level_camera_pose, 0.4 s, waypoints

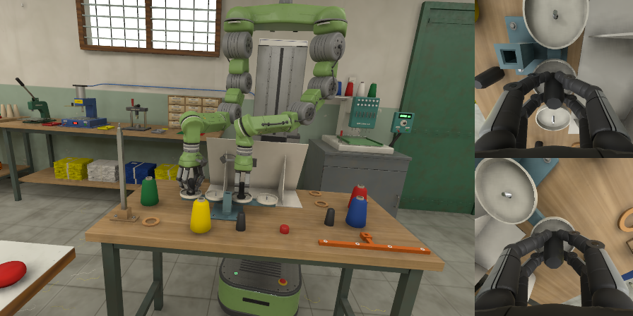R -161 373 928, 0 100 0, -69 0 -72, 6, tips 19 -10 146, 18 11 146, -18 12 145, -18 -12 145. L 39 371 917, 0 100 0, 7 0 100, 4, tips 20 8 146, 18 -11 146, -18 -12 146, -18 12 146. Base. Camera 452, 1 25 97, 100 -6 0
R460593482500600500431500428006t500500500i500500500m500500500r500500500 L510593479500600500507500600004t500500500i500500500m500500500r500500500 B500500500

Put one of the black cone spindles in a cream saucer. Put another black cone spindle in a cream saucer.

R460594482500600500431500428004t500499500i500501500m500501500r500499500 L510593479500600500505500600000t499505500i500499499m500499499r500501499
